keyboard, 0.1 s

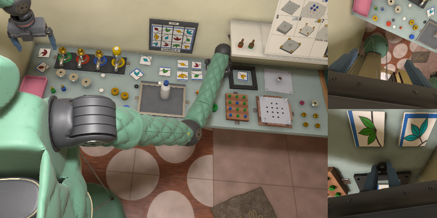R 420 1370 986, 23 97 4, -17 0 99, 21. L -407 853 706, 0 100 0, 99 0 11, 110. Camera 2200, 5 88 48, 100 -6 0

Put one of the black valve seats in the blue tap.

R> a13 r3 s2 l1 x5
